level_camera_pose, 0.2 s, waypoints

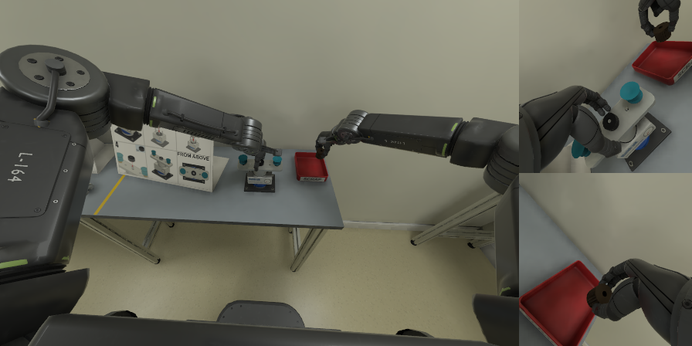R 239 451 502, 0 100 0, -10 0 99, 27, tips 12 18 104, 21 58 106, 5 58 105, -9 36 47, -18 35 43. L 1 428 427, 0 100 -1, -20 -1 -98, 49, tips 8 -3 104, 20 -65 106, 5 -65 105, -8 -34 55, -18 -33 48. Base. Head 3 49. Camera 552, 0 75 66, 100 0 0
R560613376500600500490500599027t500500500i500500500m500500500r500500500l500500500 L500607357500600499480499402049t500500500i500500500m500500500r500500500l500500500 B500500500 E500500

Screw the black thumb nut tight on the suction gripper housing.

R560613376500600500490500599012t501514497i499493498m500493498 L501607357500600499481499402039t504490501r500500501
